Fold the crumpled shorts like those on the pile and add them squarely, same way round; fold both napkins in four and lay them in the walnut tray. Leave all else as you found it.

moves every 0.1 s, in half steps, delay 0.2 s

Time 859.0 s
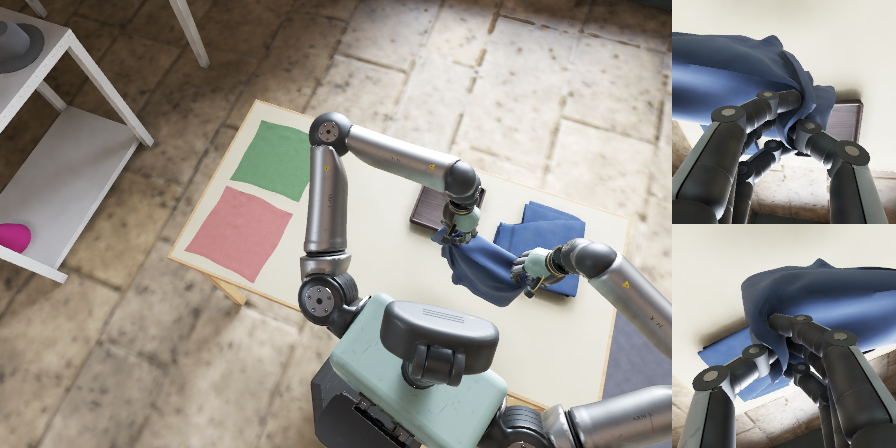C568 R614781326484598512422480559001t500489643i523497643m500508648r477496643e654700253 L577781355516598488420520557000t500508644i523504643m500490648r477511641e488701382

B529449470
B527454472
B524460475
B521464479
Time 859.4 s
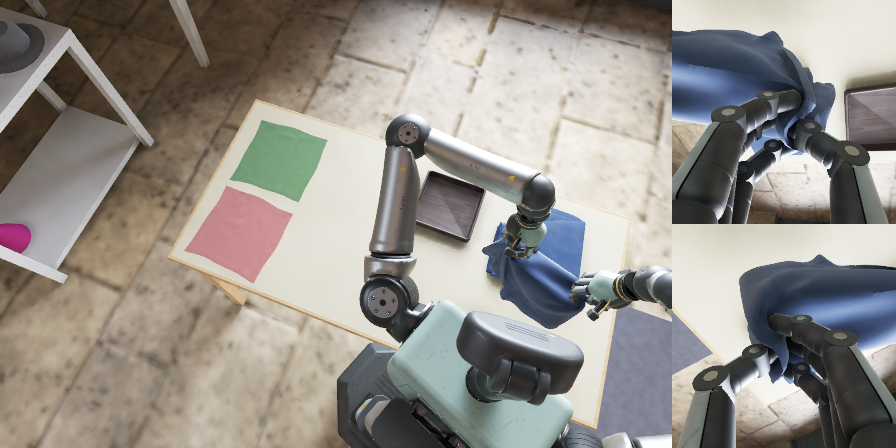C568 R648781312485598513428480567001t500489643i523497643m500508648r477496643e681700235 L614781345514598487426520565000t500508643i523504643m500490648r477511641e529701381

B518470483
B514477486
B510484490
B505491495
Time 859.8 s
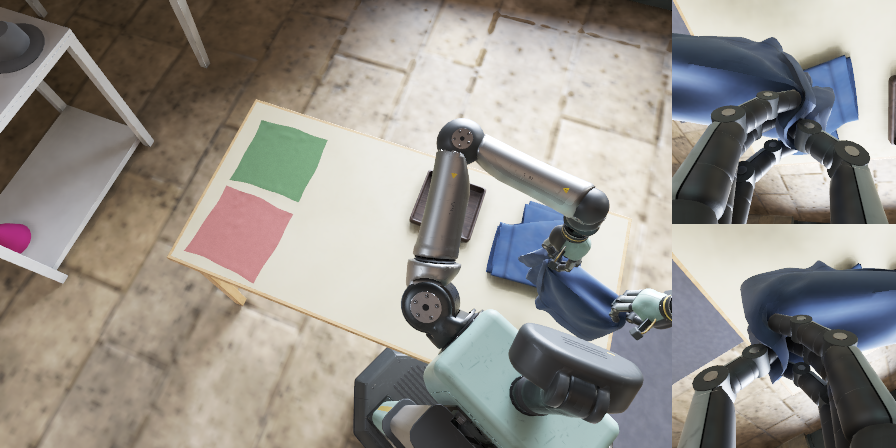C568 R668781302486598514432480571001t500489643i523497643m500508648r477496643e698700222 L636781336514598486430520569000t500508643i523504643m500490648r477511641e556701377

hold
hold
hold
hold
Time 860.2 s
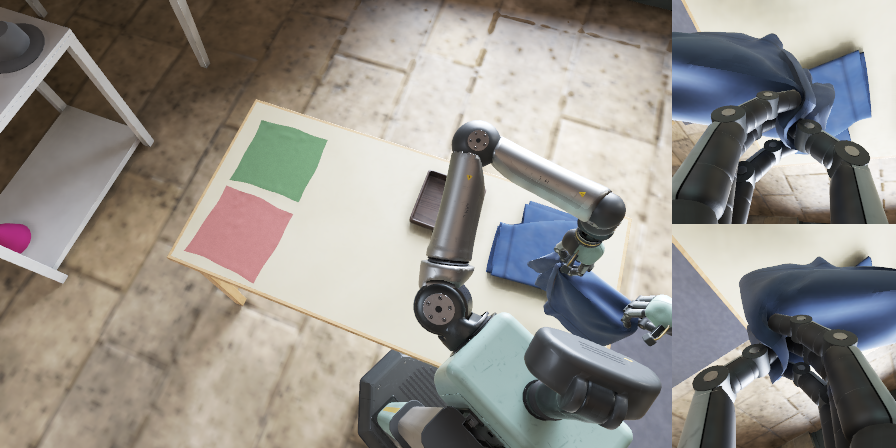C568 R673781299486598514433480572001t500489643i523496643m500508648r477496643e703700218 L641781334514598486431520570000t500508643i523504643m500490648r477511641e564702376

hold
hold
hold
hold
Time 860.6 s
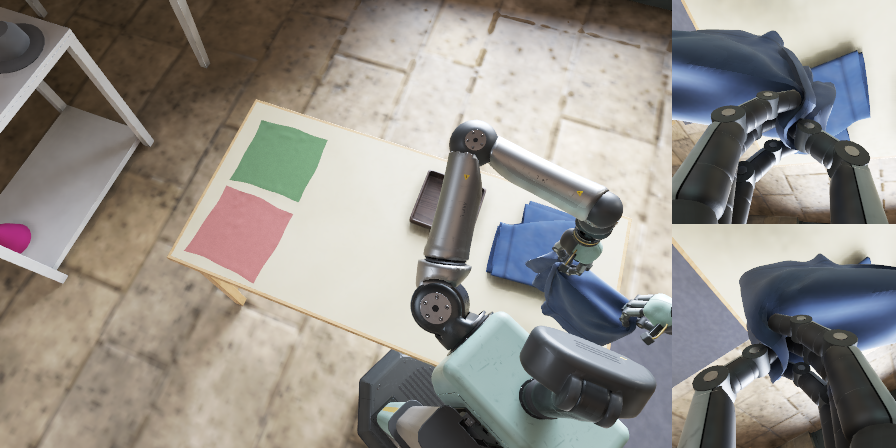C568 R672781300486598514433480572001t500489643i523496643m500508648r477496643e703700218 L641781335514598486431520570000t500508643i523504643m500490648r477511641e564702376

hold
hold
hold
hold
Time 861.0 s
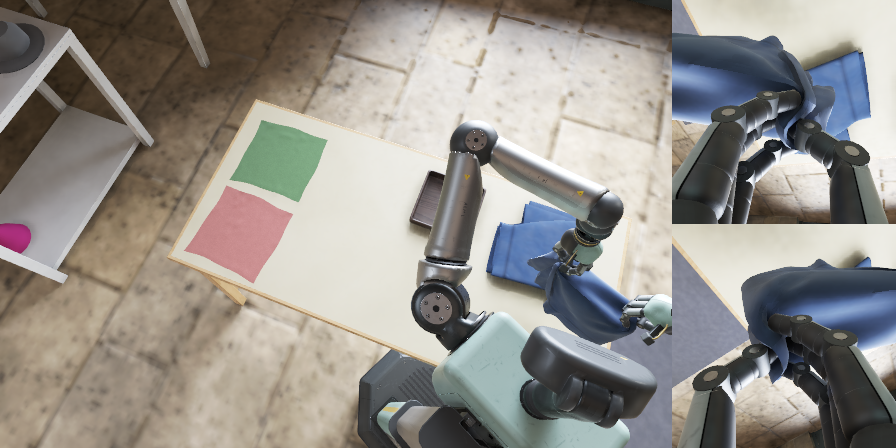C568 R672781300486598514433480572001t500489643i523496643m500508648r477496643e703700218 L641781334514598486431520570000t500508643i523504643m500490648r477511641e564701376

hold
hold
hold
hold
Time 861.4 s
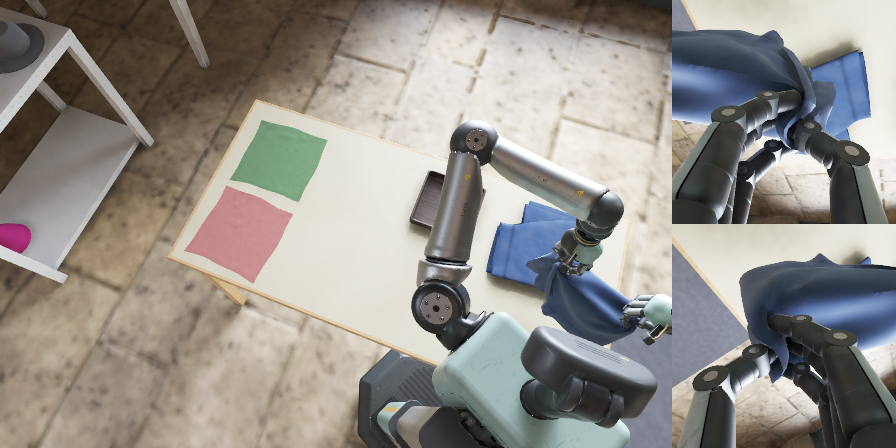C568 R672781300486598514433480572001t500489643i523496643m500508648r477496643e703700218 L641781335514598486431520570000t500508643i523504643m500490648r477511641e564702376

hold
hold
hold
hold
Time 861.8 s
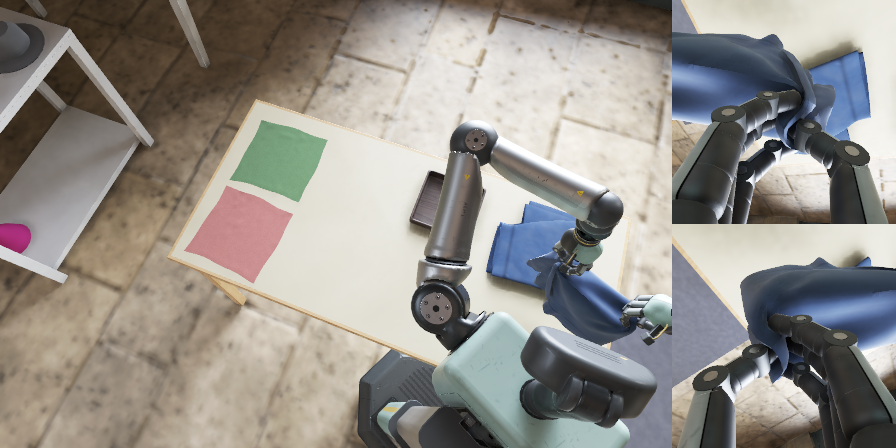C568 R672781300486598514433480572001t500489643i523496643m500508648r477496643e703700218 L641781334514598486431520570000t500508643i523504643m500490648r477511641e564702376

hold
hold
hold
hold
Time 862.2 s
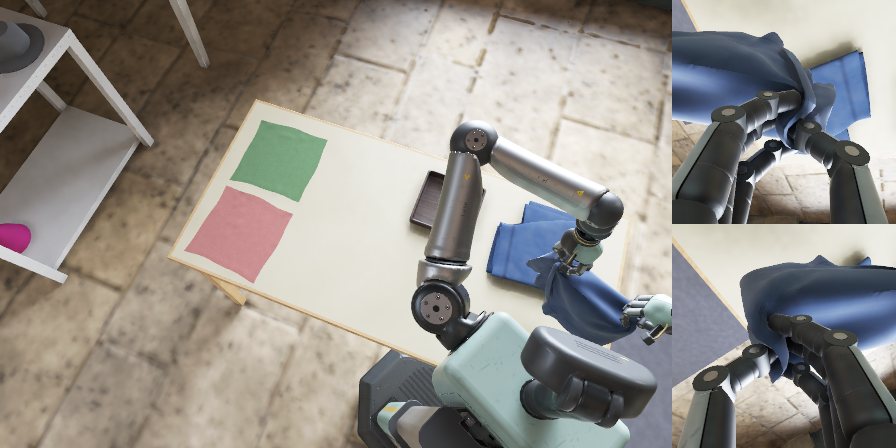C568 R672781300486598514433480572001t500489643i523496643m500508648r477496643e703700218 L641781334514598486431520570000t500508643i523504643m500490648r477511641e564702376

hold
hold
hold
hold
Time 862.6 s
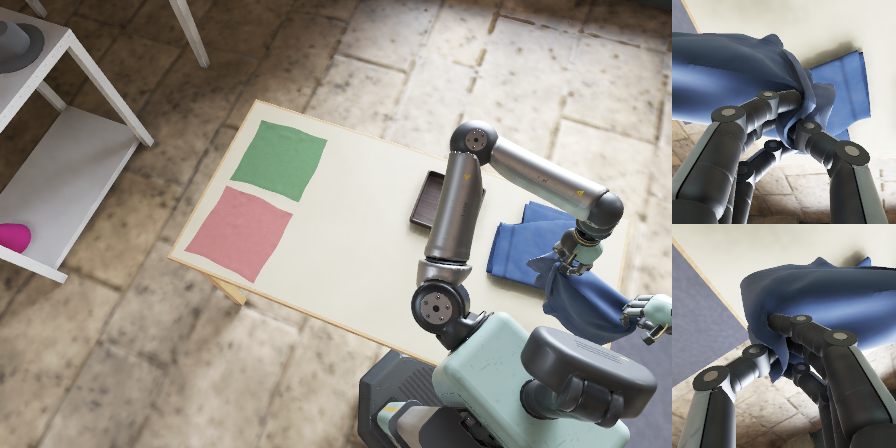C568 R672781300486598514433480572001t500489643i523496643m500508648r477496643e703700218 L641781335514598486431520570000t500508643i523504643m500490648r477511641e564702376

hold
hold
hold
hold
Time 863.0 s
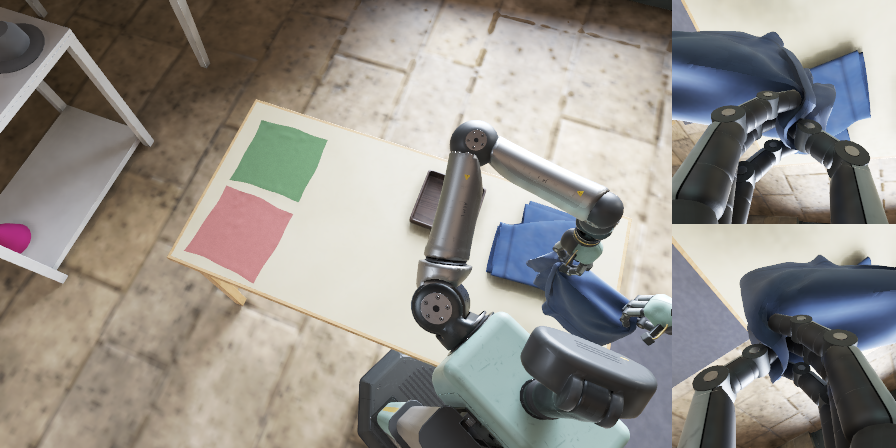C568 R672781300486598514433480572001t500489643i523496643m500508648r477496643e703700218 L641781334514598486431520570000t500508643i523504643m500490648r477511641e564702376

hold
hold
hold
hold
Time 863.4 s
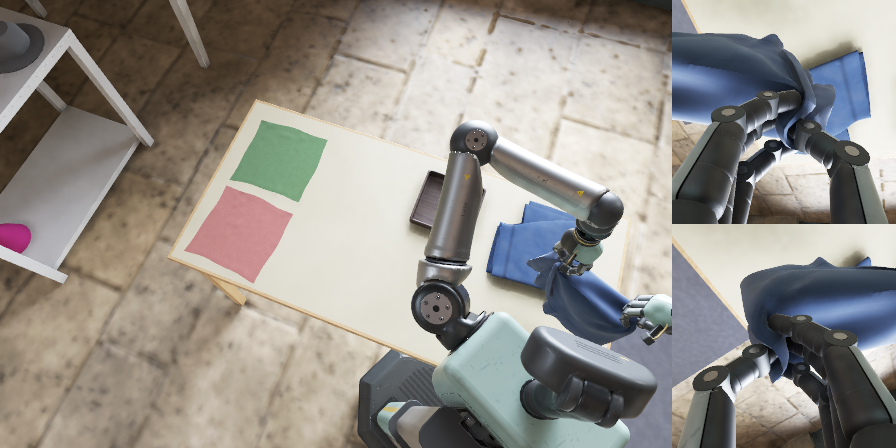C568 R672781300486598514433480572001t500489643i523496643m500508648r477496643e703700218 L641781334514598486431520570000t500508643i523504643m500490648r477511641e564702376

hold
hold
hold
hold
hold
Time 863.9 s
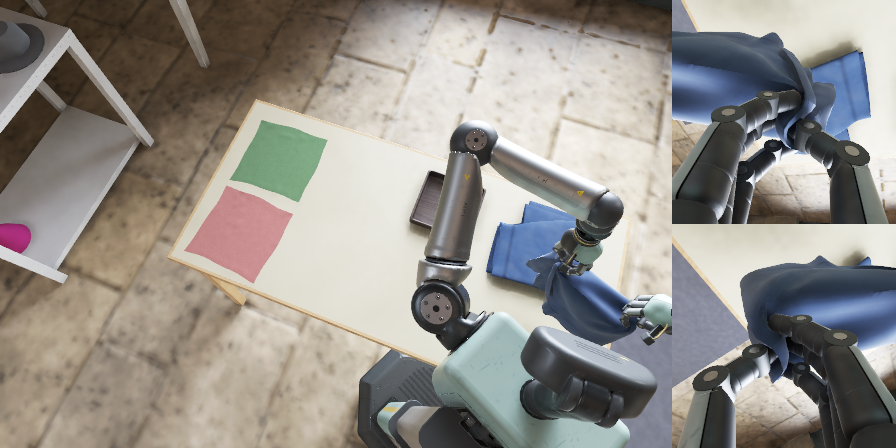C568 R672781300486598514433480572001t500489643i523496643m500508648r477496643e703700218 L641781334514598486431520570000t500508643i523504643m500490648r477511641e564702376

hold
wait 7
R490500506499504503500 L496500509501504502500
R481500514499510506500 L493500523504510502500e497488495
R471502525498514508500 L490502541507516503500e494476490
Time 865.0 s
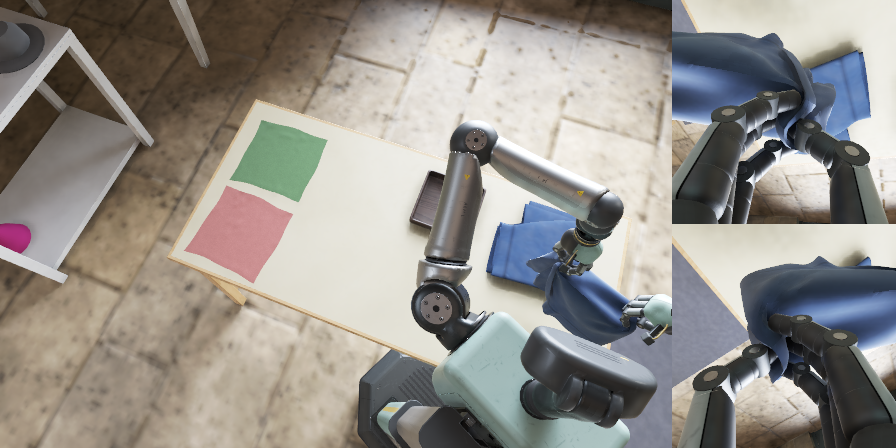C568 R672781300486598514434480572001t500489643i523496643m500508648r477496643e703700218 L641781335513598486432520570000t500508643i523504643m500490648r477511641e564702376

R463502532500518512500 L488504552508522505500e495480491
R458504535500520512500 L489504554508524505500e501490494
R458504535498520513500m500483492 L489504554509522506500e503480489
R459504537499520514500 L489504554509522506500e506472482
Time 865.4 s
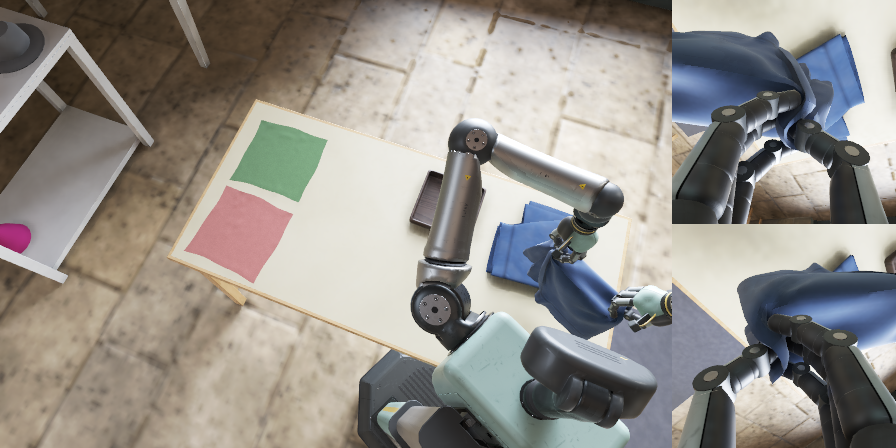C568 R665782306481597516444476580001t500489643i523496643m500508648r477495643e703701223 L639782345509599488441515580000t500508643i523505643m500490648r477511641e562698375

R459504537501522513500 L490502553510524505500e508478486
R461504536500520512500 L490502548510522505500e509490492
R458504538501520513500 L489504551509522506500e511494495
R458504538499520514500 L489504551509522506500e513494494
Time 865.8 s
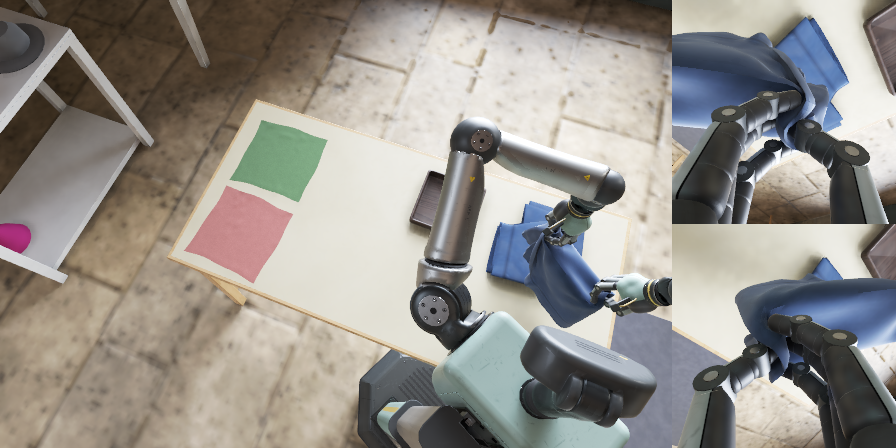C568 R657783315474595518460472587001t500489643i523496643m500508648r477495643e703705231 L637783357503600493455507589000t500508643i523505643m500490648r477511641e562694372

R459504537498520513500 L492502547510522505500e513494494
R459504537500520512500 L492502545510522505500e515496493
R459502537500518512500 L492502545508522505500e515496493
R459502537501518513500 L491504543508522505500e515496493
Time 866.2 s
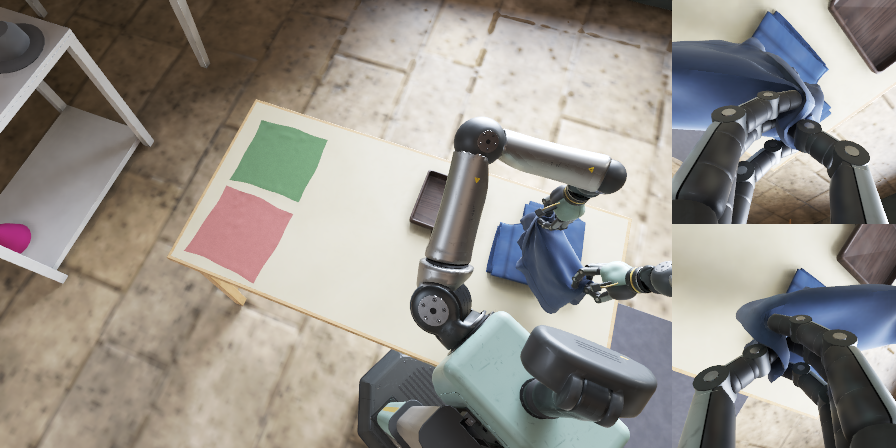C568 R648785324468592522477470593001t500490643i523496643m500508648r477495643e702709239 L635784368498600499471500596000t500508643i523505643m500490648r477511641e564693371

R462504537500520512500 L490504541508520505500e515496493
R462504537500520512500 L493502542509520506500
R460502539500518512500 L493502542509522506500
R460504539500518512500 L492504540509522504500
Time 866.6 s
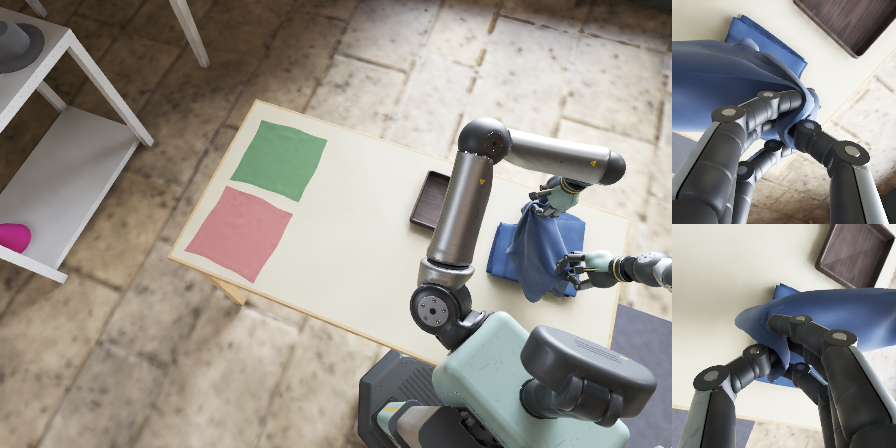C568 R639786333463589527493469595001t500490643i523496643m500508648r477495642e700713246 L633786379494600504487495599000t500508643i523505643m500490648r477511641e565692370

R462504537500518512500 L493504537509520504500
R460504539500518512500 L491502536508520505500
R462502537500518512500e486520530 L491502536508520505500e511508503
R463502539500518512500e486518530 L491502536508520505500t500481489
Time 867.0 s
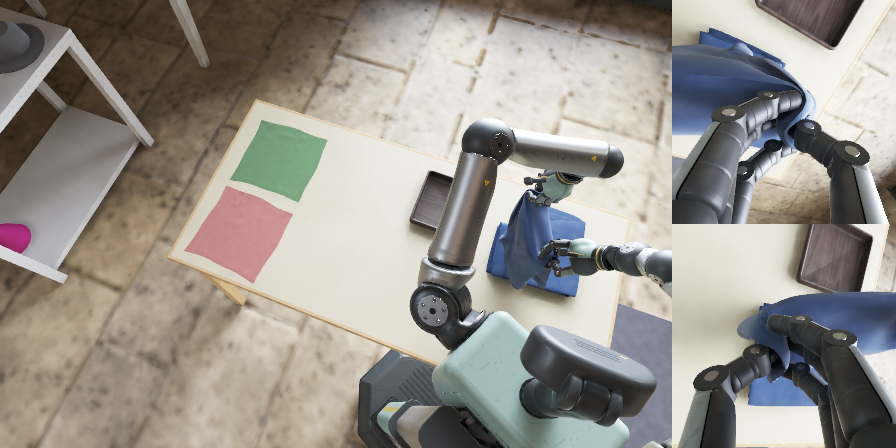C568 R630787343459586532509469595001t500490643i523496643m500508648r477495642e698718254 L632787388492599511504489599000t500508643i523505643m500490648r477511641e567691369

R463504539500518512500e482520532 L493502535508520505500
R463504539500518512500e480526533 L493502535509520504500
R465502538500518512500e481524530 L491502531508520505500
R471500529501514509500e484518524 L494500525507516503500
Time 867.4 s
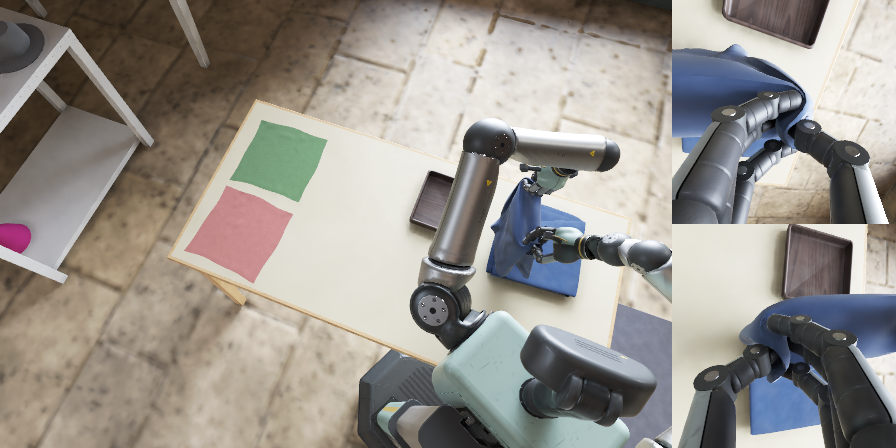C568 R622788352457582537525472593001t500490643i523496643m500509648r477495642e694722261 L630788397491598517519485597000t500507643i523505643m500490648r477511641e568692370

R481500519501510506500e487512517 L496500517507510503500
R490498506e495508508 L499498506504506502500
R497498499e498504504
Re500500500
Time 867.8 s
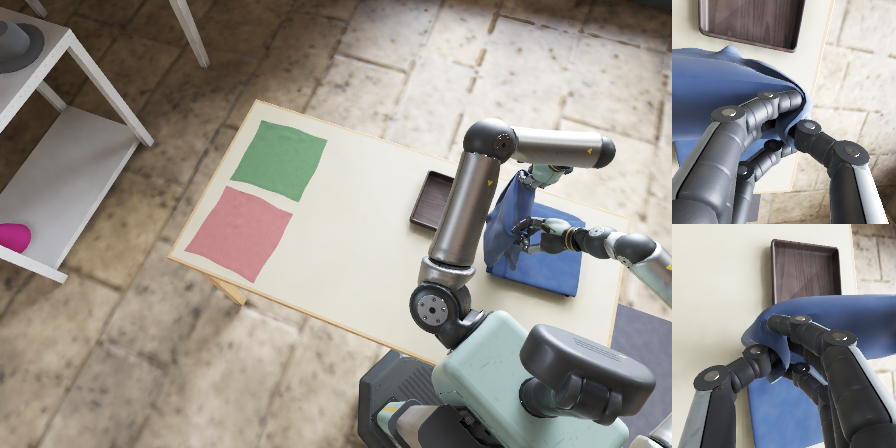C568 R616789359455580541535474590001t500490643i523496643m500509648r477495642e690726266 L629789403490597522530481594000t500507643i523505643m500490648r477511641e568692369

hold
hold
hold
hold
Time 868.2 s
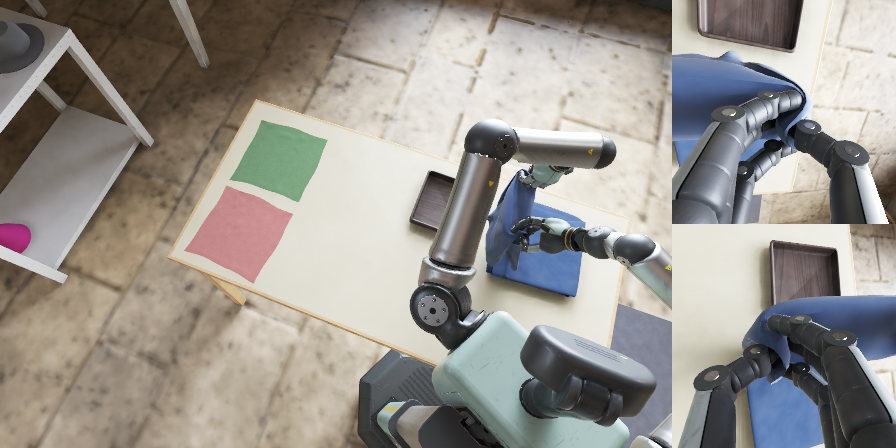C568 R616789359455579541535473590001t500490643i523496643m500509648r477495642e690726267 L629789403490597523530481594000t500507643i523505643m500489648r477511641e569692369

hold
R500496493
hold
hold
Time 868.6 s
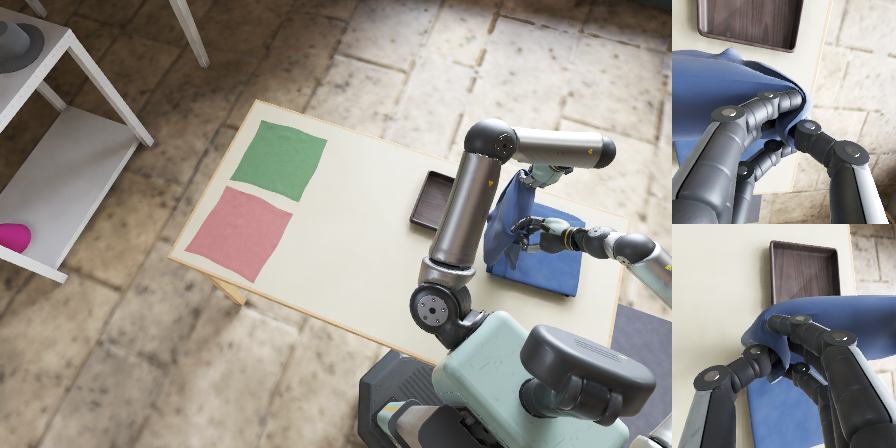C568 R616789359455579541535473590001t500490643i523496643m500509648r477495642e690726267 L629789403490597523530481594000t500507643i523505643m500489648r477511641e569692369

R500498496
hold
hold
hold
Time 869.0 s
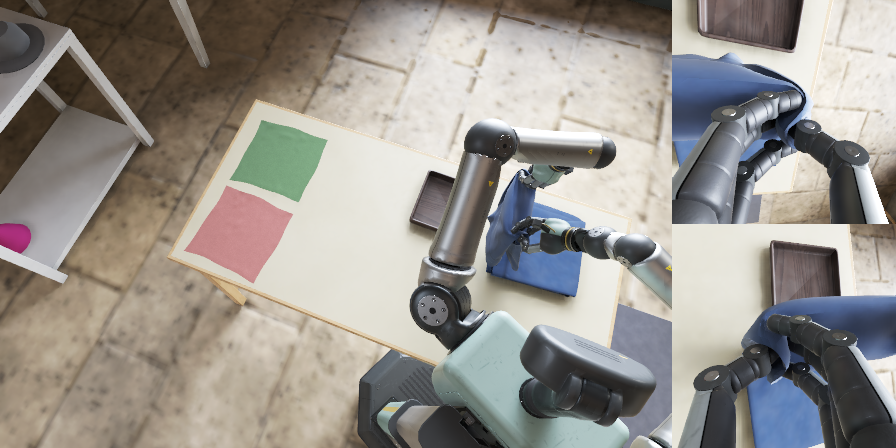C568 R616789359456579541535473590001t500490643i523496643m500509648r477495642e690726267 L629789403490597523530481594000t500507643i523505643m500489648r477511641e569692369

hold
hold
hold
hold
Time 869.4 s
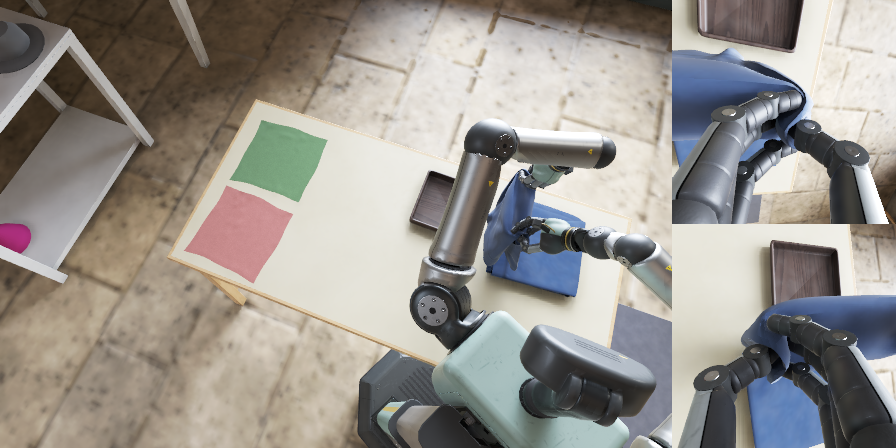C568 R616789359455579541535473590001t500490643i523496643m500509648r477495642e690726267 L629789403490597523530481594000t500507643i523505643m500489648r477511641e569692369

hold
hold
hold
hold
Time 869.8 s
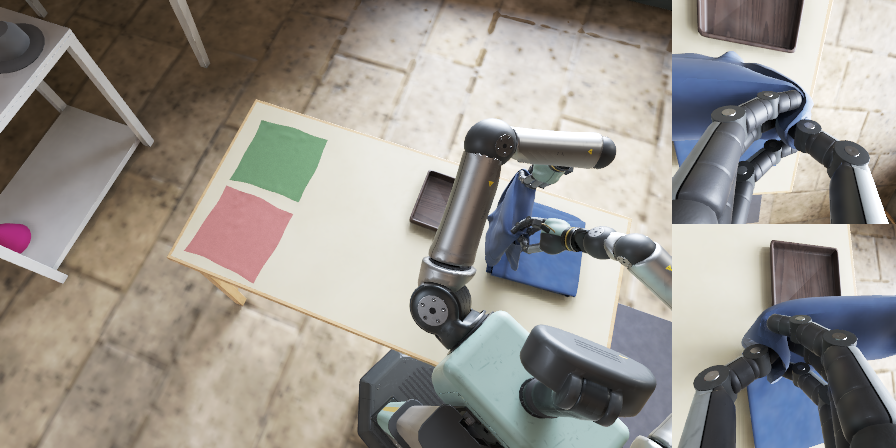C568 R616789359455579541535473590001t500490643i523496643m500509648r477495642e690726267 L629789403490597523530481594000t500507643i523505643m500489648r477511641e569692369

hold
hold
hold
hold
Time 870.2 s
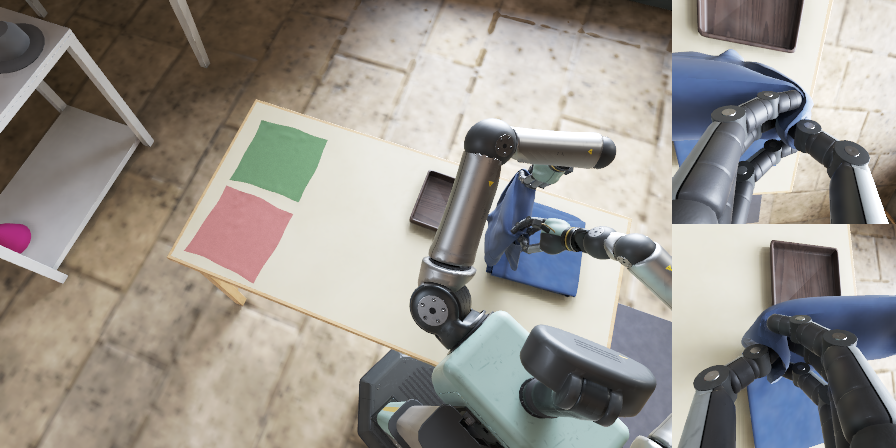C568 R616789359455579541535473590001t500490643i523496643m500509648r477495642e690726267 L629789403490597523530481594000t500507643i523505643m500489648r477511641e569692369

hold
hold
hold
hold
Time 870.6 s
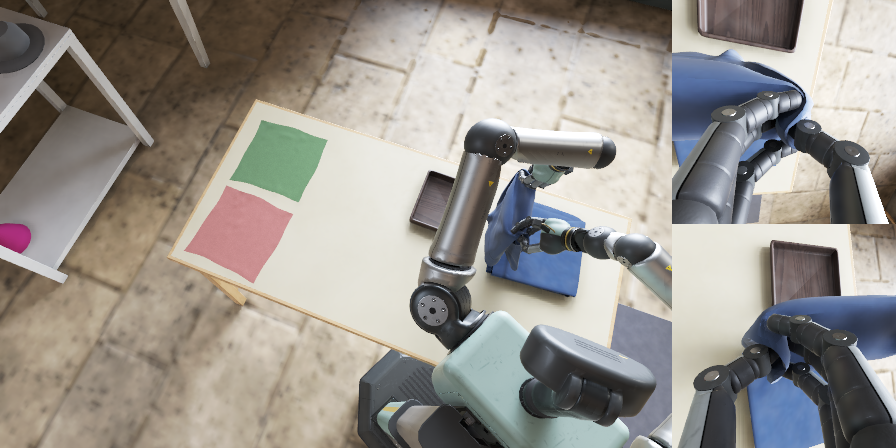C568 R616789359455579541535473590001t500490643i523496643m500509648r477495642e690726267 L629789403490597523530481594000t500507643i523505643m500489648r477511641e569692369

hold
hold
hold
R500508496 L500506496
R500520496 L500518496499500498500
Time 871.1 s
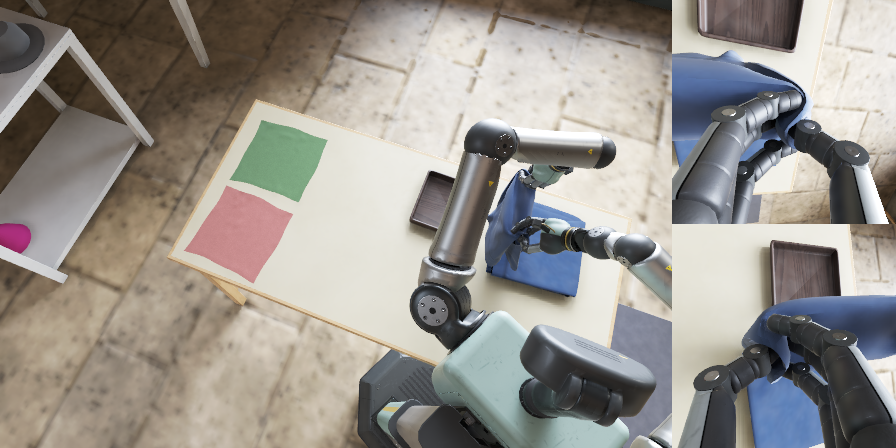C568 R616789359455579541535473590001t500490643i523496643m500509648r477495642e690726267 L629789403490597523530481594000t500507643i523505643m500489648r477511641e569692369

R501532494499502503500 L501530494
R503540493 L501540494501500497500e506532517
R504544491500502500500 L505544492e505544523
R505544490 L506542491501500497500e509538518
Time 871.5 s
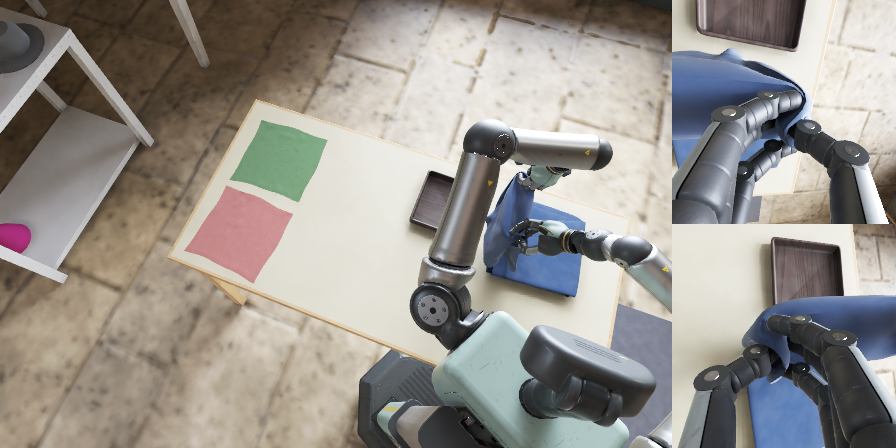C568 R616793359455579541536474589001t500490643i523496643m500509648r477495642e691729267 L629793402490597522530482594000t500507643i523505643m500489648r477511641e569694371

R510542489 L510540489501500497500
R518540487501502497500 L518538487500502496500e516536511
R524534485 L526532489501502494500e516540511
R532530487501502497500 L529532489501500494500e525536506
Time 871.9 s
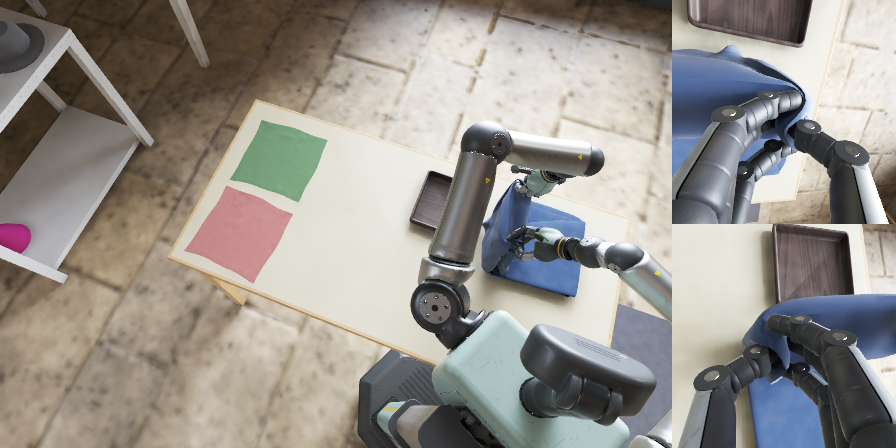C568 R618803358456579542537474589001t500490643i523496643m500509648r477495642e692735266 L630803401492597522529481594000t500507643i523505643m500489648r477511641e570701374

R535528488500500496500 L534526486
R536524485500500496500 L537522484501500497500
R539520483e515502482 L540518485500502496500
R541516482500502496500 L540516485
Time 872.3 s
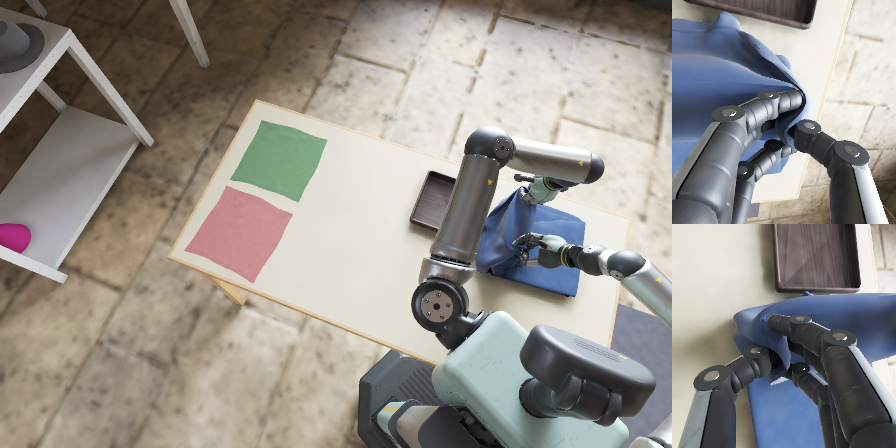C568 R624811356458580542537473589001t500490643i523495643m500509648r477495642e694738263 L637811399495597522529480594000t500507643i523505643m500489648r477511641e574708376

R542512484 L542514484502500496500
R542514484498500497500 L540514485502500496500
R542516484498500497500 L540516485
R538518486499502494500 L540518485501502497500
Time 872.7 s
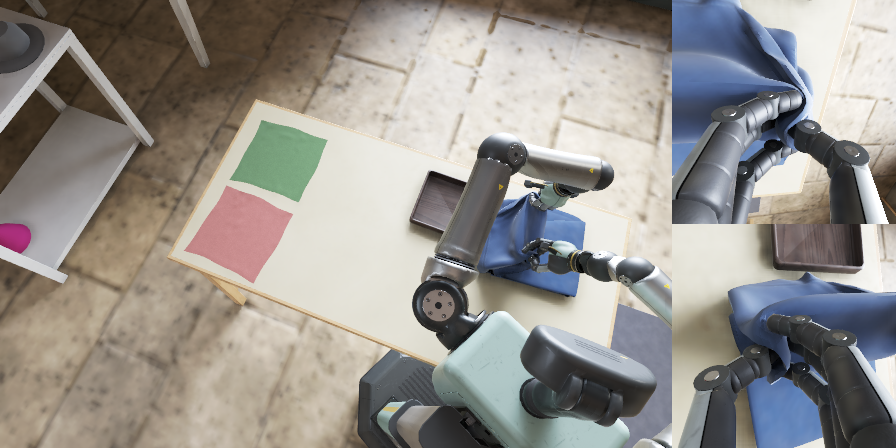C568 R633815353461582543537472588001t500490643i523495643m500509648r477495642e697739258 L646815396497598522529480593000t500507643i523505643m500489648r477511641e582711374

R538520486499502494500 L540520485
R537522484499500494500 L538520486501500497500
R537524484499500494500 L536522485500500496500
R537522487500502496500e506504491 L535522488
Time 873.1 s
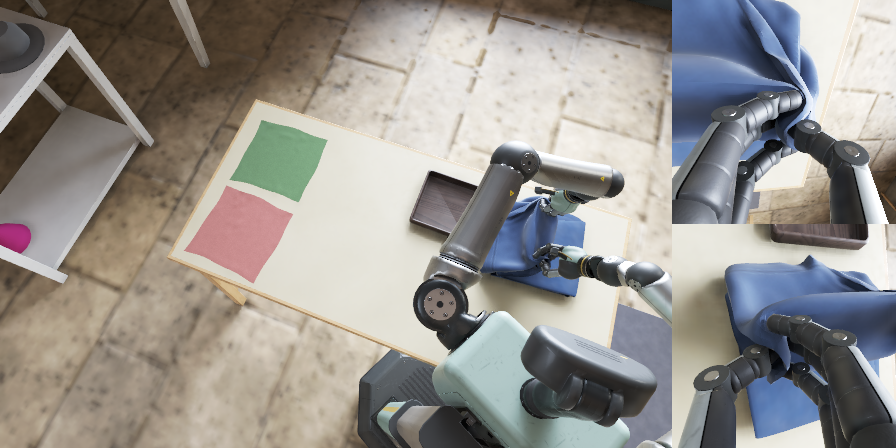C568 R642820350464584542537471588001t500490643i523495643m500509648r477495642e700740254 L655819394499598522529479593000t500507643i523505643m500489648r477511641e590716371

R536524485500502496500e506502491 L535524488501500497500
R536526485499500494500 L537524487502500496500
R537524487499500494500 L534524486
R534526486498502492500 L534526486501502497500
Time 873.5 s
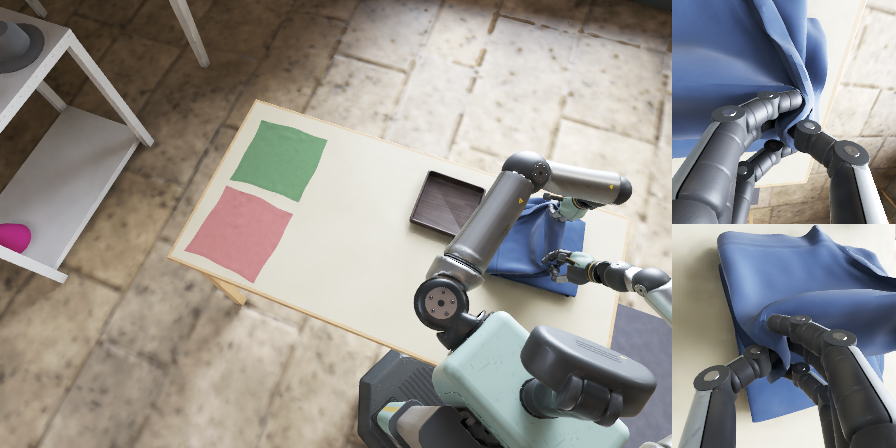C568 R651826347468585541536471588001t500490643i523495643m500509648r477495642e702741251 L664825391501598522529479593000t500507643i523505643m500489648r477511641e597721367

R532528487498502492500 L534528486501502497500
R532528487498502492500 L533528489500500496500
R532528487498502492500 L531528490e532542476
R532528487498502492500 L530528488502500496500e529548475
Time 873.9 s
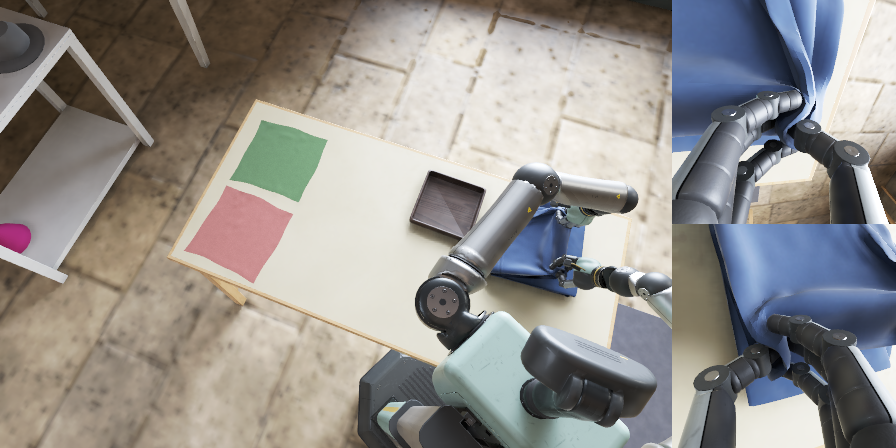C568 R659832345473587540535470589001t500490643i523495643m500509648r477495642e702742249 L672831389503597522529478593000t500507643i523505643m500489648r477511641e603727363

R532528487496502490500e498504504 L532528487502502496500e531542474
R534528486497502488500e500500507 L532528487501502494500e532538468
R532526487498502485500 L532526487
R529528487495502484500 L531528486501500494500
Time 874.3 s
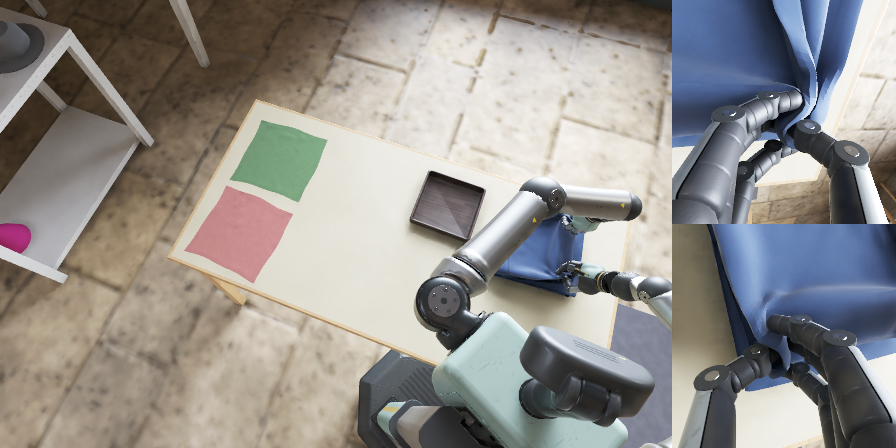C568 R666839343479590539535470589001t500491643i523495643m500509648r477495642e703744248 L679838386505597522529477593000t500507643i523505643m500489648r477511641e609735359

R525520491496502486500 L527518490501500494500
R518514491495502489500 L519514493
R509508492
hold
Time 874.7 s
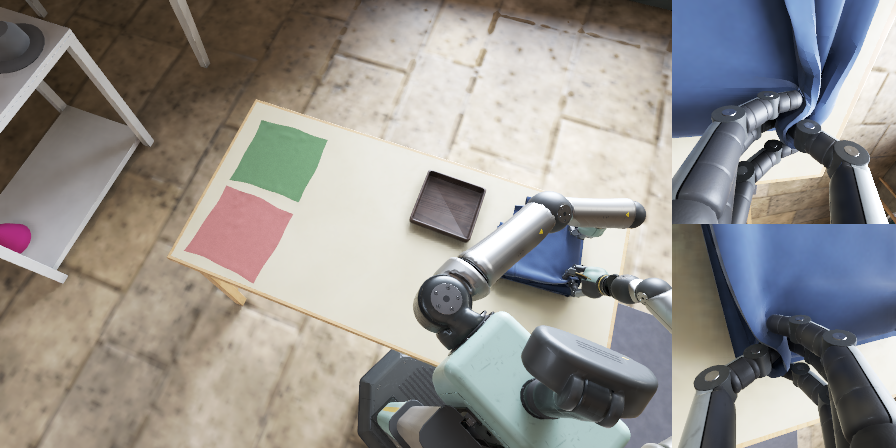C568 R673844341488592537533468589001t500491643i523495643m500509648r477495642e702744250 L686844384508597523528476593000t500507643i523505642m500489648r477511641e614741352

Rm500481492
L499500498
hold
Rt500517491i500496498m500482492 Li500502499m500519492
R500500496t500507496i500506502m500492496r500507502 L498498501t500492495i500492502m500509496r500489504
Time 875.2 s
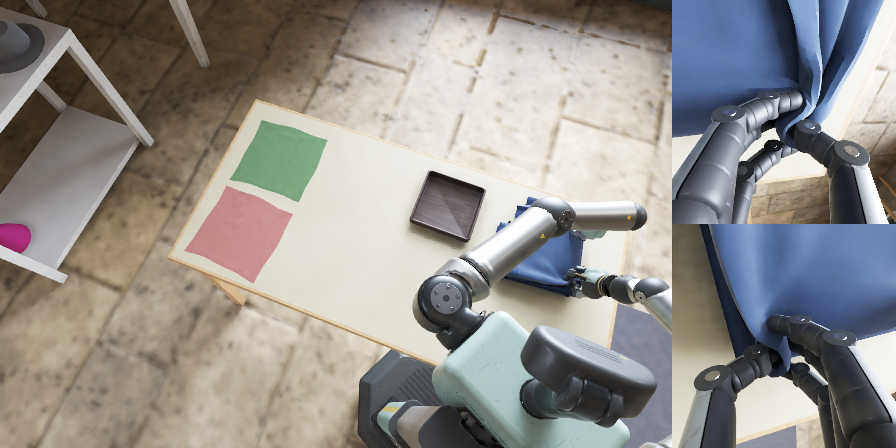C568 R674845340491593536532468589001t500491642i523495643m500509648r477495642e702744250 L688845384508597523528476593000t500507643i523505642m500489648r477511641e616743351

R498498492t500487501i500524504m500512498r500524504 L499498503t500513501i500476505m500490499r500470507
R499498491t500473503i500536504m500520499r500537504 L500496504t500524502i500463505m500483499r500458506
R498496492t500470502i500532502m500519499r500529502 L498496504t500528502i500468503m500475499r500467503
R496494493t500473501i500524500m500519500r500518501 L498494504t500525501i500476500m500477499r500482500
R494492494t500480500m500511500r500511500 L497494502t500515500i500478498m500481498r500489499e506516491
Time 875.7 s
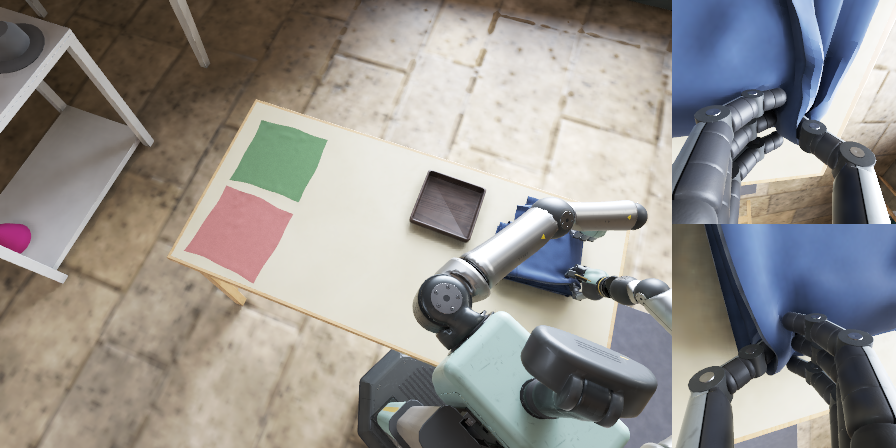C568 R675845339491593536532469589018t500482643i523514646m500518647r477515646e702744250 L688845385509597523528476593015t500516644i523486646m500483647r477486647e616743350

R495494496t500490500i500505500 L497496502t500507499i500482498m500487498e505520490
R497494495t500501500 L495498503t500501500i500487499e502518492
R496496493t500506500 L497498502e505514490
R496498493i500499500 L498498504i500497500m500499500
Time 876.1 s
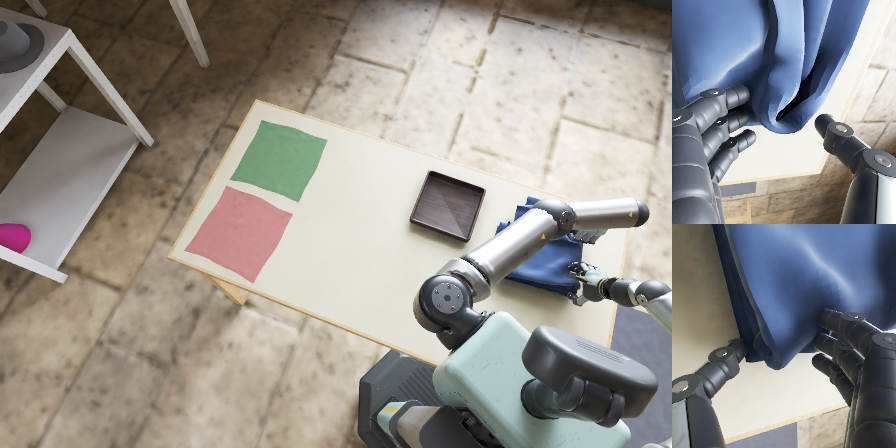C568 R674845338491593536532469589061t500456645i523537646m500535647r477534647e702743249 L689844386509597523528476593061t500538645i523460645m500459645r477466647e616744350

R498498492 L499498503i500500501m500502501
R498498492 L498498504i500502501m500504501
R496498493 Li500504501m500505501
L498498504i500505501m500505501
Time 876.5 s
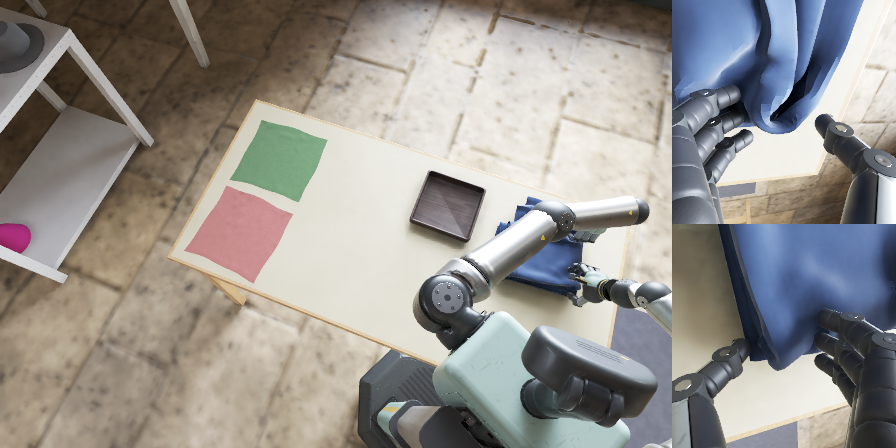C568 R674844337491593536532469589057t500461645i523536647m500535647r477536647e703743248 L689844387508597523528476593064t500538645i523455645m500456645r477464647e617746349

R497500495 L498498504i500506501m500505501
R496500493 L496498505i500506501
R496498493 L496500505i500506501
R496498493 L498500504i500505500m500502500
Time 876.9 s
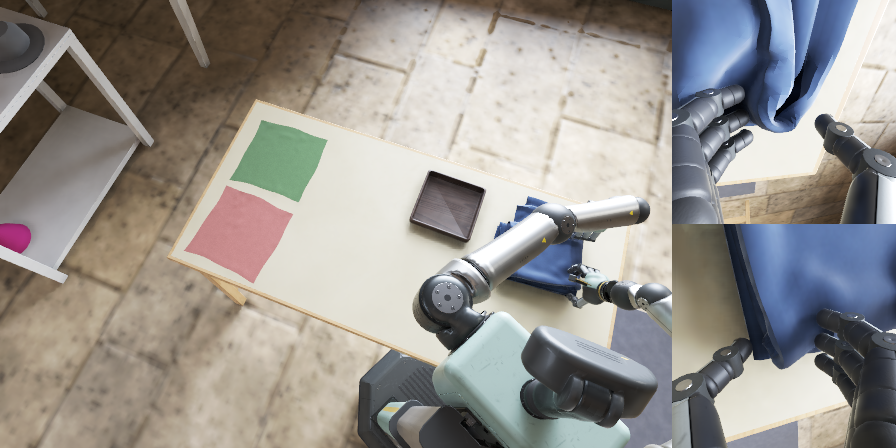C568 R673844336491593536532469589056t500462645i523536647m500535647r477536647e703743247 L690844388508597523528476593058t500538645i523459646m500462646r477464647e617746348

R499498494 L498498504i500504500
R499496494 L497496502i500503500
R499482494 L496482500i500503500
R497466495e502476499 L493464500i500502500
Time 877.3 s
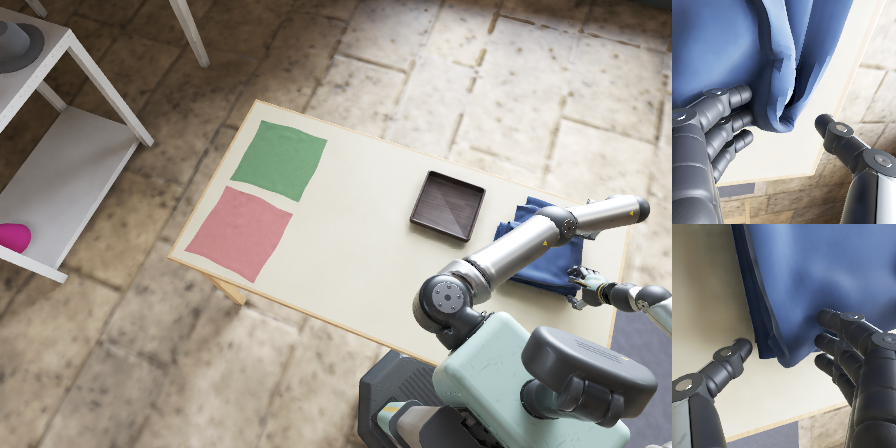C568 R673844335491593536532469589056t500462645i523536647m500536647r477536647e704743246 L690844389508597523528476593056t500538645i523464647m500464647r477464647e618747346

R494446494e504464495 L488446500i500501500
R491432494 L484432501i500498500
R482428497496496498500 L473428505497500499500
R469432503492492498500 L463432509
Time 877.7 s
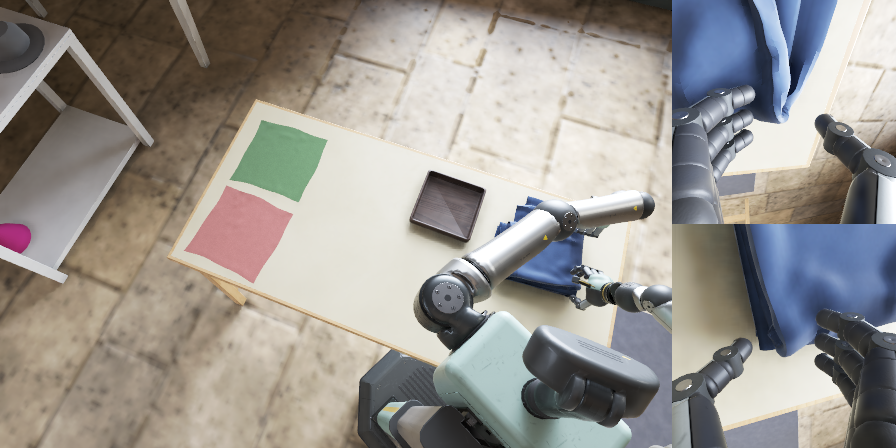C568 R673837334491593536532469589056t500462645i523536647m500536647r477536647e705738244 L690837390509597523528476593056t500538645i523466647m500464647r477464647e616742350

R456444508490492499500e479460539 L453444512497500502500
R446448515492492498500e475460544 L447448516
R441454515492492498500 L439456516e449454539
R437456515492492498500 L438458514496502500500
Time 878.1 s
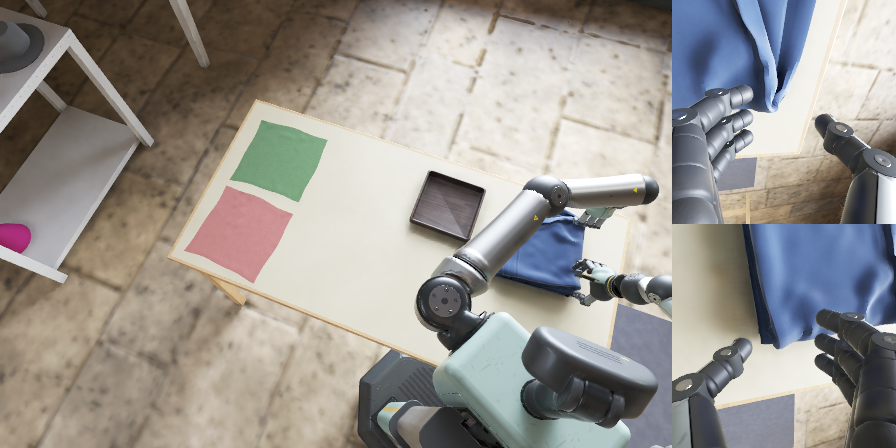C568 R667823334491594531528472592056t500462645i523536647m500536647r477536647e703729247 L683823392509597522528477593055t500538645i523465647m500464647r477464647e608730360

R436458514492492498500 L439458512
R436458514492492498500 L438458510
R438460510493492497500 L440460509498500501500
R438458510495492496500 L440458506497500502500
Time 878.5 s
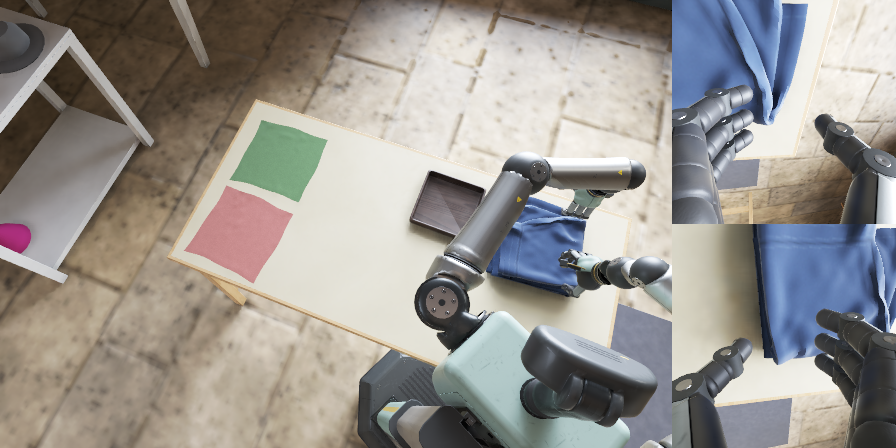C568 R654814337491596525522477595056t500462645i523536647m500536647r477536647e696722258 L670814396509598519529479593055t500538645i523464647m500464647r477464647e594720369

R439458507496490493500 L443458502
R438460506496490493500e453466538 L442460501
R435462505497490495500e452466537 L439462500498500501500e451474512
R435462505499490494500 L438462498497500502500e450468507
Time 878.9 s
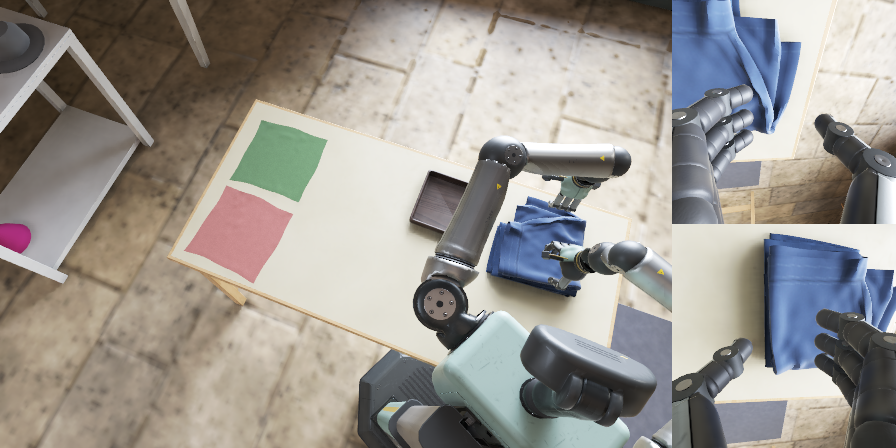C568 R640805340492598520515481597056t500462645i523536647m500536647r477536647e687716267 L657805398508598518529480594055t500538645i523464647m500464647r477464647e581714375

R435464505499490494500 L439464496
R437466504497490495500 L440466495e451476504
R449474501497492495500 L452474494498500501500e464474499
R462482500 L465480493e476482499
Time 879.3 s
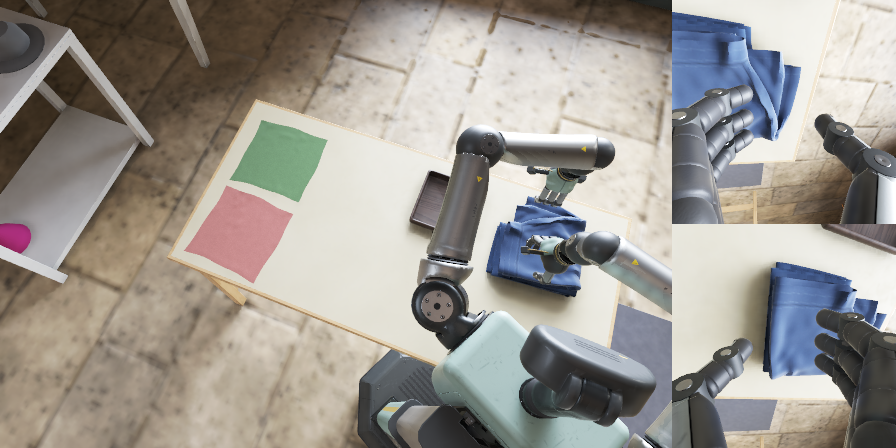C568 R624796342496598517505483598056t500462645i523536647m500536647r477536647e673708276 L642796398508598517529482594055t500538645i523464647m500464647r477464647e564706378

R482490497500498500500 L482488494499500503500
hold
hold
hold
